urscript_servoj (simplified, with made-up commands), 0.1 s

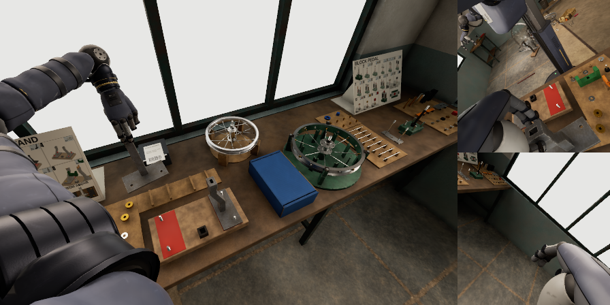R joints 117 135 -101 138 61 -66 29, 305 -519 325, 19 -8 -98, 89 -41 21, 85, tips 15 -3 124, 23 97 125, 6 97 125, -10 40 66, -22 39 59. L joints -35 90 35 74 121 -112 -121, 330 570 298, 0 0 -100, 36 93 0, 19, tips 14 -27 124, 23 -60 126, 6 -61 126, -10 -43 56, -22 -42 51. Torso joints 744. Base. Head 34 45. Camera 118 46 708, 58 39 -71, 56 -83 0
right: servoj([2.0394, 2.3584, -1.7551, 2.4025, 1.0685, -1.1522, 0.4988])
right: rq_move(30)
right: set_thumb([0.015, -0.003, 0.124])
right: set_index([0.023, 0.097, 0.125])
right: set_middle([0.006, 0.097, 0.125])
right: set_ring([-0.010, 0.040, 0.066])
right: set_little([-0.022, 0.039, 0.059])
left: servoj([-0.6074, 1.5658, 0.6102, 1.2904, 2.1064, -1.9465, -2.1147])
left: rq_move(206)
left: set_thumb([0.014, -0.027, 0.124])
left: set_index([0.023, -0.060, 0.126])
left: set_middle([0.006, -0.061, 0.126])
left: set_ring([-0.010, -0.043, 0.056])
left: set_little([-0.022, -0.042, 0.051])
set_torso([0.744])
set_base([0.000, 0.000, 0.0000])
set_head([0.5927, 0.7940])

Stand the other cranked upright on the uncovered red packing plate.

right: servoj([2.0394, 2.3607, -1.7550, 2.4011, 1.0704, -1.1503, 0.4955])
right: rq_move(29)
right: set_ring([-0.010, 0.040, 0.065])
right: set_little([-0.021, 0.039, 0.059])
left: servoj([-0.5980, 1.5739, 0.5999, 1.4170, 2.0806, -1.9969, -2.2137])
left: rq_move(245)
left: set_thumb([0.017, -0.048, 0.117])
left: set_index([0.022, -0.048, 0.121])
left: set_middle([0.006, -0.050, 0.120])
set_base([0.000, 0.000, 0.0001])
